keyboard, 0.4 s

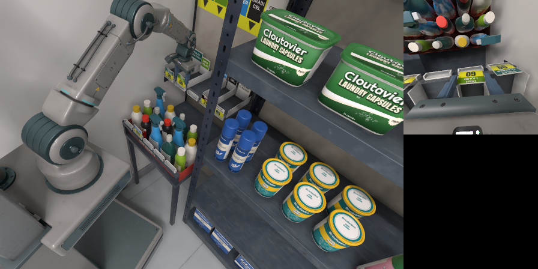R -12 639 936, -2 99 14, -70 -11 70, 64. Base. Camera 1000, 11 75 66, 99 -14 0

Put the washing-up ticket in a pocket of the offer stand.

> a3 f8 w2 k3 l3 x10
